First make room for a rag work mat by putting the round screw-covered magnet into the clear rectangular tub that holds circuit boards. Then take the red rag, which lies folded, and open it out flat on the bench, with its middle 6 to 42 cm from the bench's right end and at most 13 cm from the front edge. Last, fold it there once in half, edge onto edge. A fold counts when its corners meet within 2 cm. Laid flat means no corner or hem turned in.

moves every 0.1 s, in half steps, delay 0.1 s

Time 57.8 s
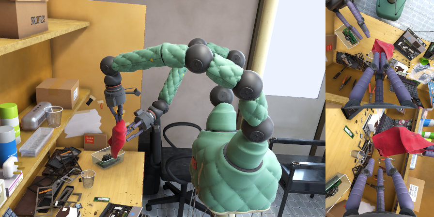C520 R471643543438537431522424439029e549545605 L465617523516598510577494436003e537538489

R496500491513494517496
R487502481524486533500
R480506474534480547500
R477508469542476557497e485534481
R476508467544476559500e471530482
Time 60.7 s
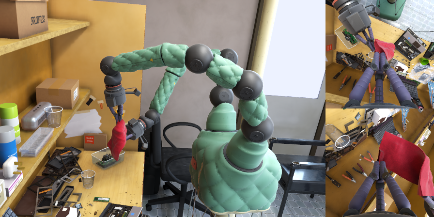C520 R459648530435531431564474428002e539556598 L465617523516598510577494436003e537538489

R503496517510490502500 L500508498500518500500
R504494533520484504500 L497518495500534500500
R504494545528478503500 L495524495500544500500
R504492545528478503500 L495524495500544500500
R504494535522482502500 L497518495500536502500
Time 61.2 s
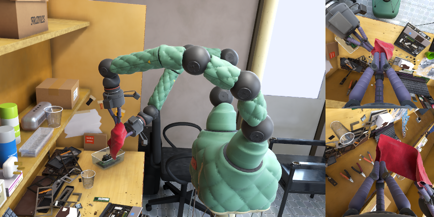C520 R459647536442539428572484433002e540552602 L464621523519598507561494421003e534541491

R504496521514488503500 L499510496500522502500
hold
R504498501502498500500
hold
hold
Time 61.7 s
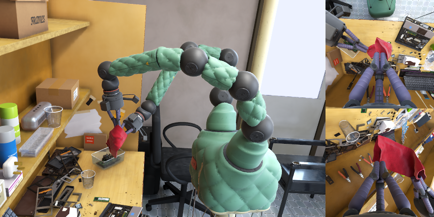C520 R460647539445542428576489436002e539550603 L464623523518598505553494416003e533542491

hold
hold
hold
hold
hold
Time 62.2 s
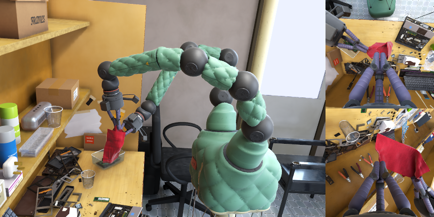C520 R459647539445542428576488436002e539550603 L464623523519598505553494416003e533542491

hold
hold
hold
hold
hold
